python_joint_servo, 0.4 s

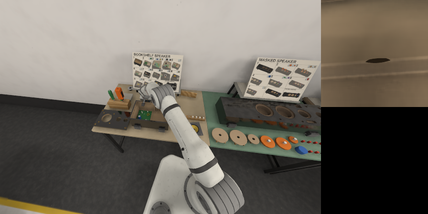R joints -48 70 61 -22 33 51, 602 531 24, 35 8 -93, -23 97 0, 15. Torso joints 541. Base. Head 21 51. Camera -5 177 806, 58 22 -78, 35 -94 0
arm.servo_j([-0.834, 1.229, 1.065, -0.381, 0.578, 0.898])
arm.gripper.move(0.015)
torso.move(0.541)
base.move(0.000, 0.000, 0.000)
head.move(0.358, 0.898)

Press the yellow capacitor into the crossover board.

arm.servo_j([-0.835, 1.191, 1.089, -0.374, 0.590, 0.890])
arm.gripper.move(0.000)
